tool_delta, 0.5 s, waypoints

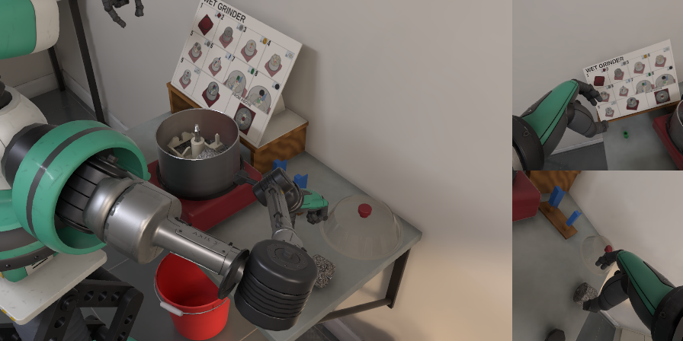R 108 908 823, 12 99 -10, 61 1 79, 80, tips 15 -1 125, 24 94 125, 6 94 126, -10 40 66, -21 39 60. L -333 646 1335, 40 91 -11, -66 21 -72, 40, tips 15 -19 124, 24 -74 125, 7 -74 125, -10 -40 66, -22 -39 59. Base. Camera 1050, 0 67 75, 100 0 0

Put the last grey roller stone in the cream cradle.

R456496555500498500501t500500500i500500500m500500500r500500500l500500500 L500500500500500500499t500500500i500499500m500500500r500500500l500500500 B500500500
